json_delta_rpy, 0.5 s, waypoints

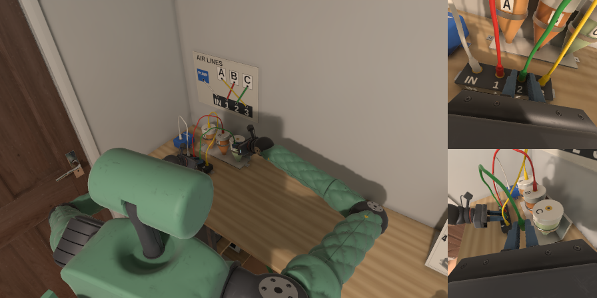R 903 166 188, 41 80 -44, 89 -45 0, 12. L 888 377 47, 84 -25 -49, -29 -96 0, 23. Base. Camera -198 -292 1094, 71 34 -61, 38 -92 -6

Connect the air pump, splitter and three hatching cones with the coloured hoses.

{"right": {"position": {"x": -0.2, "y": 0.2, "z": 0.3}, "grip": 0.00}, "left": {"position": {"x": -0.7, "y": 0.0, "z": 1.6}, "rotation": {"roll": 0.0, "pitch": 0.2, "yaw": 0.1}, "grip": 0.28}, "base": {"forward": -0.1, "left": 0.1, "turn_left": 0.0}}
